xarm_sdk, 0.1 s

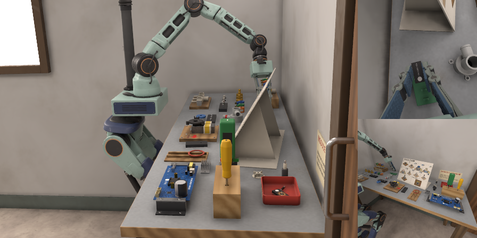R 586 -52 90, 10 -49 -87, -98 -21 0, 23. Base. Camera 506 -1939 556, -16 95 -28, 99 15 -5
arm.set_servo_cartesian([585.5, -51.9, 90.0, 179.7, -29.9, -78.0])
arm.set_gripper_position(139)
base.move(0.0, 0.0, 0.0)

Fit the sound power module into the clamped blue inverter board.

arm.set_servo_cartesian([572.2, -60.0, 122.0, 179.7, -29.9, -78.5])
arm.set_gripper_position(0)
base.move(0.0, 0.1, 0.0)
